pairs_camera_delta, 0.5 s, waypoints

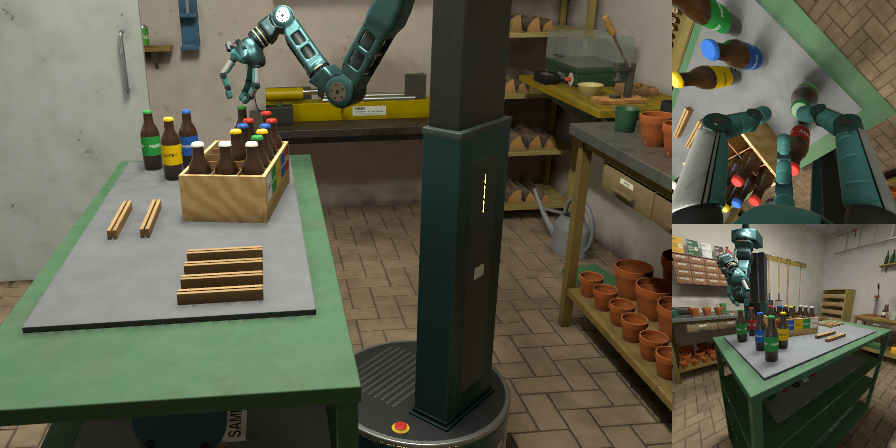R -271 -360 1923, -27 93 26, 92 17 36, 36, tips 0 -26 152, 23 13 152, -23 13 152. Base. Camera 1422, -1 -93 -36

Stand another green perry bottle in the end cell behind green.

position x=+1 y=-5 z=+15 rotation rx=+0.5 ry=+2.2 rz=+1.1 grip=-1 thumb thumb_x=+0 thumb_y=+0 thumb_z=+0 index index_x=+0 index_y=+0 index_z=+0 middle middle_x=+1 middle_y=+0 middle_z=+0 | base forward=+0 left=+0 turn_left=+0.1
